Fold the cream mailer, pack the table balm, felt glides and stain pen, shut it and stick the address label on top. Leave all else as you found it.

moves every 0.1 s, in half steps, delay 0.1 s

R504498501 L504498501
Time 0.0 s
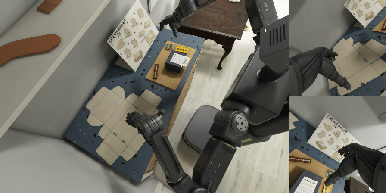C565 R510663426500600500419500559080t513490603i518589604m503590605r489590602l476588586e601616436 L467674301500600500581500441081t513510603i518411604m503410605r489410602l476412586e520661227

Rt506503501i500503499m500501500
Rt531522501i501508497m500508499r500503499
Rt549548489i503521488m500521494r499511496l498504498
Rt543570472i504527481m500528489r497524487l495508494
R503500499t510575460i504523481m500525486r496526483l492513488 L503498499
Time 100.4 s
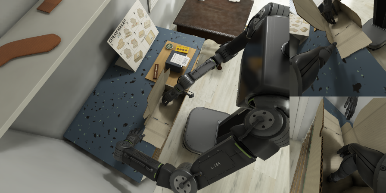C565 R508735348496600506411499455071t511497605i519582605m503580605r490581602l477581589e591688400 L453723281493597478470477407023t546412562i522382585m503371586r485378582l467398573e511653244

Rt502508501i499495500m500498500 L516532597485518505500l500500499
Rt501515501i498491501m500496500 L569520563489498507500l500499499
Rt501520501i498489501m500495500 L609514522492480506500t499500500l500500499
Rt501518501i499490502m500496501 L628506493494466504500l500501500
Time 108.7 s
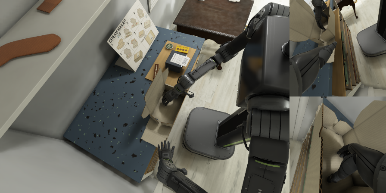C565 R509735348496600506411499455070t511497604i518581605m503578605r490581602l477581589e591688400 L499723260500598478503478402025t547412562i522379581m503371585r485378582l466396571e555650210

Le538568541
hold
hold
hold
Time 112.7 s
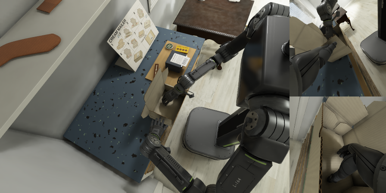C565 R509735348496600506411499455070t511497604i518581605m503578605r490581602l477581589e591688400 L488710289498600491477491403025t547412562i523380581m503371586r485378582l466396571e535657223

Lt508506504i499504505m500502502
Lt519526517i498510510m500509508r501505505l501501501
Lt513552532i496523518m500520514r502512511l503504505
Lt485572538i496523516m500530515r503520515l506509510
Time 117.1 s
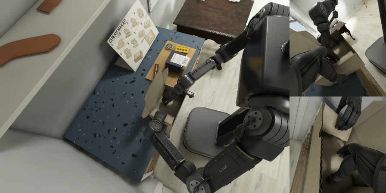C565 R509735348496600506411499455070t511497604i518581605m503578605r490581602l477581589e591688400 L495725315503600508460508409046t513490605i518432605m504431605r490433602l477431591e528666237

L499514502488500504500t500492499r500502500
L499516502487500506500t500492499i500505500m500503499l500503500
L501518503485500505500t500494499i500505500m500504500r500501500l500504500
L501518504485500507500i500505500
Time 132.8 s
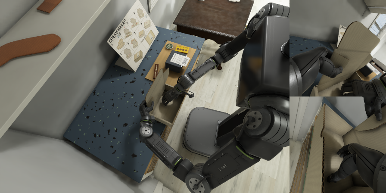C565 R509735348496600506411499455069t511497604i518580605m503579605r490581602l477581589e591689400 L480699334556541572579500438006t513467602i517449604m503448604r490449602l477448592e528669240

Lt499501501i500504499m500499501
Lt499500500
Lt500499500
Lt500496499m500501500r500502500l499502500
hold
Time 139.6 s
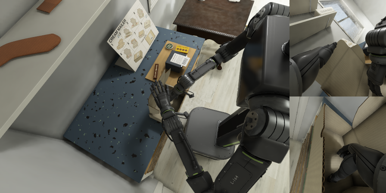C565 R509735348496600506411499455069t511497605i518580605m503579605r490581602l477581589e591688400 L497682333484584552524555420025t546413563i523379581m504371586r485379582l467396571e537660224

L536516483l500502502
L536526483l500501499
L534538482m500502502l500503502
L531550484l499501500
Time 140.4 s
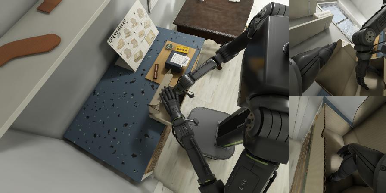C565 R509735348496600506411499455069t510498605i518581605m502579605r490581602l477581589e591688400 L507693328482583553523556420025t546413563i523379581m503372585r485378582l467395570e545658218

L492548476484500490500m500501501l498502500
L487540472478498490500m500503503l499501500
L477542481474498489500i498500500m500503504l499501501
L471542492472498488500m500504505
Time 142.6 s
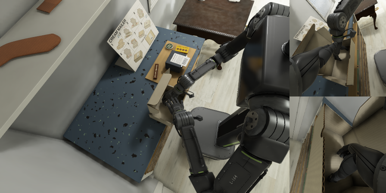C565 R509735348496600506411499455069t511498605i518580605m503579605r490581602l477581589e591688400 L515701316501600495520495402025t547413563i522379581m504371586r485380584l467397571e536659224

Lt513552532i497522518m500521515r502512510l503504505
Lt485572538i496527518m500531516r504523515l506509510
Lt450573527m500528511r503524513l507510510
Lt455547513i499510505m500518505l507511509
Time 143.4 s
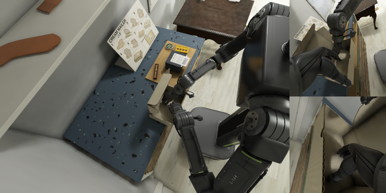C565 R509735348496600506411499455069t511498605i518580605m503579605r490581602l477581589e591688400 L515701316501600495520495402081t514509604i518411604m504410605r489409602l476411585e536659224

R504470506501504498500t502499500i499502500m501503500r500502500l500501499 Lt499500500
R512432507497504497500t502496500i499503500m500505500r500503500l500503499
R525394507492504497500t501497500i500502500m500503500r500502500l500502499
R552378508487502495500
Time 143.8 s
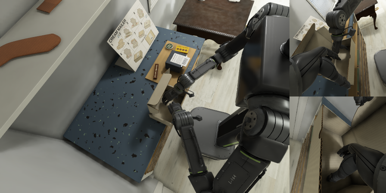C565 R509732348497600506410500456073t513497605i517582605m504582605r490583602l477581589e592688401 L515701316501600495520495402081t513509604i518412605m504413605r489412602l476413586e536659224

R576380513482500491500t500501500m500499500 L504500501t500499500i500501500
R586394520476500489500 L501502504
R586412533472504488500 L497506509501498503500t500498500i500501500m499502500r500502500
R574436548468514489500 L492510516501496503500l500501501
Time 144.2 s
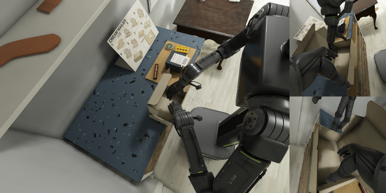C565 R518714350500600498410499457074t513496605i518583605m503583605r490583602l477582589e596687406 L515701316501600495520495402081t513508604i518416606m504413605r489412602l477413586e536659224

R562456563465522490500 L489514519501496504500t500498500i500498499m500503500r500502500
R552472574465530492500 L486516522502494505500t500499501i500496499l500502501
R547480581463534491500 L484516526502494507500t500498501i500497499m500502500r500502500
R542486583463536491500 L484516526502494507500t500495501i500497499m500501500r500502500l500502501
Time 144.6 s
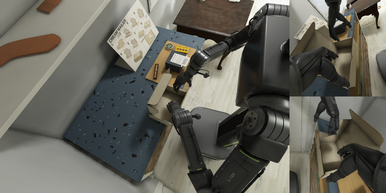C565 R529705359504597478405497468074t513496605i518583605m503583605r490583602l477582589e612681417 L513703319499600496523496403078t513506604i518416606m504416605r489414602l477416588e536663227

R540488584463538491500 L484518528502494507500t500489501i500502500m500502500r500503500l500501501
R538490584462538493500 L482518527502494505500t500499500i500503500m500502500
R533490584462538493500 L482522526502494505500t500499500r500502500
R521490584463538495500 L481528523502494505500t500493501i500505501m500504500
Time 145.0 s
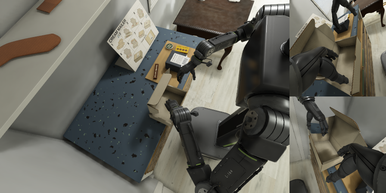C565 R534703369502592460401497486074t513496605i518583605m503583605r490583602l477582589e623674423 L510706323497600496526497403069t513499605i518417606m503417605r489417602l477418589e536666230

R502490584463540495500 L482536521502496505500t500502500i500499500m500501500r500501500l500501500
R473490582465540498500 L480548520502496505500t500497500i500502500m500502500
R446490580465540502500 L481560519t500505498i500499499m500499500l500499500
R418490579466540505500 L479574516t500499500i500501500m500501500l500499500
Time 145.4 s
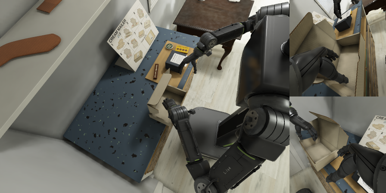C565 R534701383493580441400499510074t513496605i518583605m503583605r490583602l477582589e632665429 L506712327494600498529499404066t513498606i518420606m503420605r489418602l477419589e537671235

R400492577466540507500 L479582512t500504499i500499499m500499500
R388494570468540507500 L481584510
R382498562469536508500 L485582507
R379504548473530510500 L490576505l500501500
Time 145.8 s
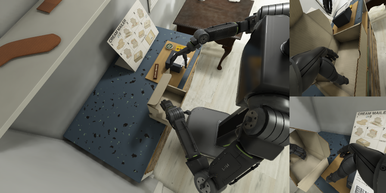C565 R521700394480570431404499528074t513496605i518583605m503583605r490583602l477582589e627669428 L503723329494600498529500404069t513501605i518420605m503419605r489418602l477418589e538673238

R380508531478524509500 L495570502
R391510501482518508500 L498556499
R406510471487512506500 L501540498
R431508450 L503524499
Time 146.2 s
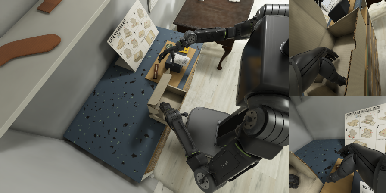C565 R500701400466558426409500542074t513496605i518583605m503583605r490583602l477582589e610678422 L502735330494600498529500404070t513502604i518419605m503419605r489418602l477419589e539676242

R453506443
R471502456 Li500500501
hold
hold
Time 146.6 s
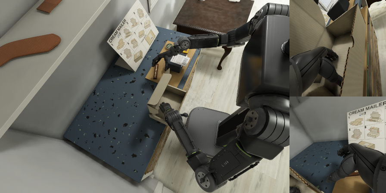C565 R493701392464556425410500544074t513496605i518583605m503583605r490583602l477582589e604682416 L502735330493600499529501404070t512502604i517419605m503420605r489418602l477419589e539677242

R499500496
Li501500500
Lm500499501
hold
hold
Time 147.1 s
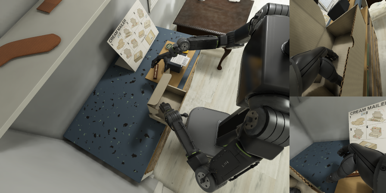C565 R492701391464556425410500544074t513496605i518583605m503583605r490583602l477582589e604682416 L502735330493600499529501404070t512502604i517420606m503420605r489418602l477419589e539677242

R498500499
R496500499 Lt501499501
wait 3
Lm500500501
Lt501491501i500504500m500502500
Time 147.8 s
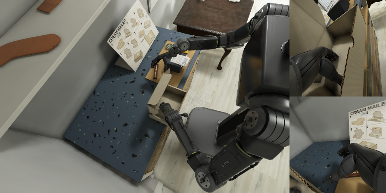C565 R492701391464556425410500544074t513496605i518583605m503583605r490583602l477582589e604682416 L502735330493600499529501404070t512502605i517420605m503420605r489418602l477419589e539677242

Lt501483501i500508501m500505500
R506500496 Lt501478501i500511501m500506500
R517500489 Lt501479500i500510501
R533500478 Lt501482500m500503500
R553500466 Lt501487500i500507500m500501500
R565500455 Lt501492500i500505500m500499500
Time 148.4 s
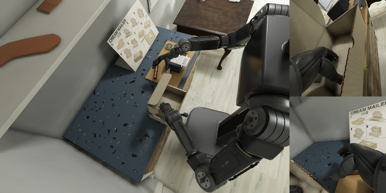C565 R496702389464556425410500544074t513496605i518583605m503583605r490583602l477582589e608683415 L502735330493600498529500404063t511498605i517421605m503424605r489418602l477419589e539677242

R570500447 Lt501495500i501503500m500498500
R561500437i500499500r500499500 Lt501497501i501502501m500497501
R545498429 Lt501498501i501501501
R522496427t502498499i500498500m500499500r500497500l500499501 Lt501499500m500496500
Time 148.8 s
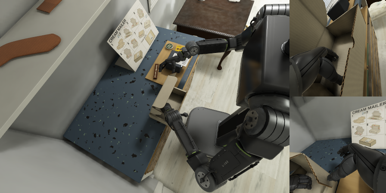C565 R506702380464556426410500544069t511501605i518582605m503583605r490583602l477582589e617684409 L502735330493600498529500404064t511499605i517421606m503424605r489418602l477419589e539677242

R498492429t502505500i500495501m500497500 Lt501500500
R481490440t502512500i500492501m500495500r500495500l500497501 Li500499500
R475490451t502519500i500487501m500492500 Lt501501500
R475492463t501514499i500491500m500493500r500495500l500496502
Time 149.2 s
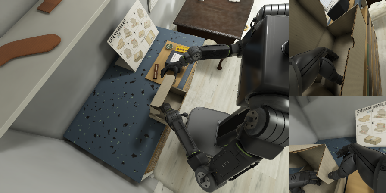C565 R505700371464556425410500544053t512510605i517574606m503577605r490578602l477579590e615687402 L502735330493600499529501404066t511499605i517421606m503420605r489418602l477419589e539677242

R477494470t501515498i500490499m500492500
R479494475t500492499i500502499m500497500r500495500l500495502 Li501499500
R480494480t501487500l500496501
R483496483t502488500i500502500m500497500r500494500l500495500
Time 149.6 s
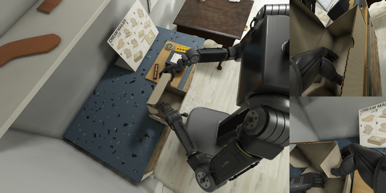C565 R502699367464556425410500544046t511511604i517570605m504571605r490573602l477574592e612689398 L502735330493600499529501404066t511499605i517421606m503420605r489418602l477419589e539677242

R484498486t502494500i500499500m500497500r500496500
R486498486t502499500i500495500m500495500r500496500l500497500
R485498488t502504500i500499500m500501500r500495500l500495500 Lt501502500
R487498489t502510500i500497500m499500500
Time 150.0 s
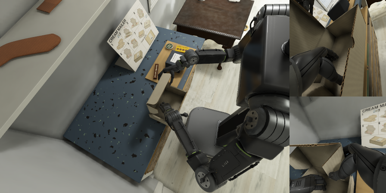C565 R500699365464556425410500544048t511506604i517567605m504568605r490568602l477569592e609690396 L502735330493600499529501404066t511499605i517421606m503420605r489418602l477419589e539677242

R488500492m500501500
R492500493t502509500i500497500m500498500r500497500l499498500
R491500495t501507500i500496500m500496500r500496500l499497500
Rt501506500i500496500m500496500r500496500l500496500
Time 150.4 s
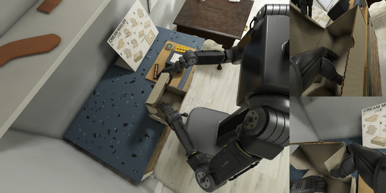C565 R498699363464556425410500544039t512514604i517565605m503568605r490564602l477566592e608690396 L502735330493600499529501404066t511499605i517421606m503420605r489418602l477419589e539677242

R492500497t501506500i500496500m500496500r500496500l500496500
R492500497t501506499i500496500m500496500r500496500l500496500
Rt501508499i500495500m500496500r500496500l500496500
R494500498t501509498i500494499m500496499r500496500
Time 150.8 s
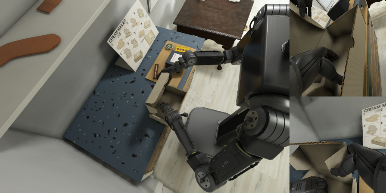C565 R497699363464556425410500544030t512518604i517561605m503562605r490559603l477560592e607690395 L502735330493600499529501404066t511499605i517421606m503420605r489418602l477419589e539677242

Rt501510498i500494499m500496500r500498499l500497500
Rt501510498i500493499m500496500r500497499l500497500
Rt501510498i500493499m500497500r500497499
R498500499t500507499m500497500r500499500l500497500
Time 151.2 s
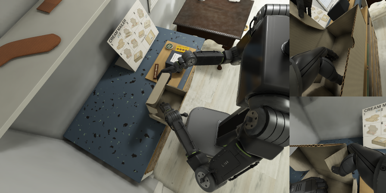C565 R497699363464556425410500544019t513525603i517556605m503557605r490556602l477557592e607690395 L502735330493600499529501404066t511499605i517421606m503420605r489418602l477419589e539677242

Rt500504500l500497500
R497500497i500495499m500498500l500497500
Rt500504499m500498500l500497500
Rt500505498i500495499m500498499
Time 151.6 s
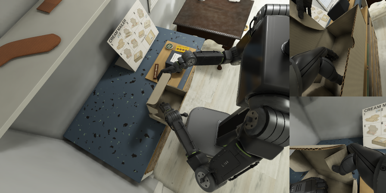C565 R497699363464556425410500544015t512526604i517554605m503555605r490556602l477553592e606690395 L502735331493600499529501404066t511499605i517421606m503420605r489418602l477419589e539677242

Rt500506499m500498500l500498500
Rt500505499
R499500502
Rt500503499m500499500
